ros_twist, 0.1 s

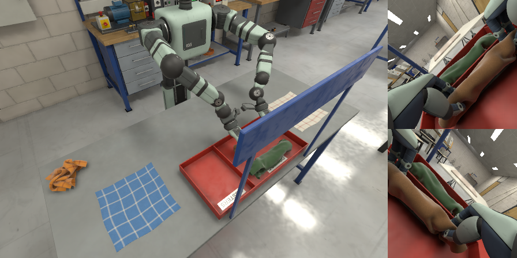R 628 -75 41, 17 11 -98, 99 1 17, 2, tips 11 27 105, 15 41 105, 3 41 106, -11 39 103. L 624 82 39, 17 -11 -98, -98 -2 -17, 8, tips 14 -21 105, 19 -46 106, 5 -38 106, -11 -38 102. Base. Camera 980 -589 770, -57 39 -72, 57 82 -1

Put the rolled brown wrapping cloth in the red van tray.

right_twist: {linear: {x: -0.027, y: 0.004, z: -0.026}, angular: {x: 0.01, y: 0.25, z: 0.00}}
right_gripper: {position: 0.000}
right_thumb: {thumb_x: 0.000, thumb_y: 0.000, thumb_z: 0.000}
right_index: {index_x: 0.000, index_y: 0.000, index_z: 0.000}
right_middle: {middle_x: 0.000, middle_y: 0.000, middle_z: 0.000}
right_ring: {ring_x: 0.000, ring_y: 0.000, ring_z: 0.000}
left_twist: {linear: {x: -0.023, y: 0.000, z: -0.021}, angular: {x: -0.03, y: 0.22, z: 0.00}}
left_gripper: {position: 0.000}
left_thumb: {thumb_x: 0.000, thumb_y: 0.000, thumb_z: 0.000}
left_index: {index_x: 0.000, index_y: 0.000, index_z: 0.000}
left_middle: {middle_x: 0.000, middle_y: 0.000, middle_z: 0.000}
left_ring: {ring_x: 0.000, ring_y: 0.000, ring_z: 0.000}
cmd_vel: {linear: {x: 0.000, y: 0.000}, angular: {z: 0.00}}
